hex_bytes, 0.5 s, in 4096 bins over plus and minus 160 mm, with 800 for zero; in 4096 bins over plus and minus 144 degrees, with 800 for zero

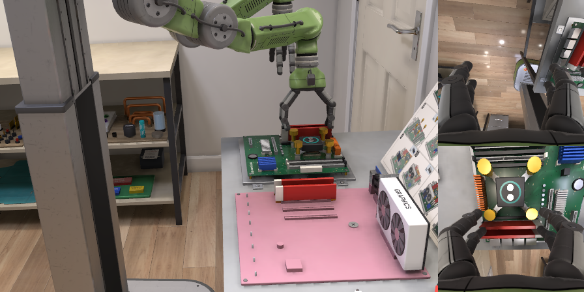R 213 515 1280, 1 98 -22, -100 1 0, 96, tips 18 -56 146, 18 56 146, -18 57 145, -18 -56 146. L 172 419 1534, 0 100 0, 6 0 -100, 126, tips 18 74 147, 18 -74 147, -18 -74 147, -18 74 147. Base. Camera 588, -2 41 91, 100 4 0

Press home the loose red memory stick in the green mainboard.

80B81E86B8008008003C68008008008008008008007EF80A8008008007F78017FA800800800000800800800800800800800800800800800800800800800
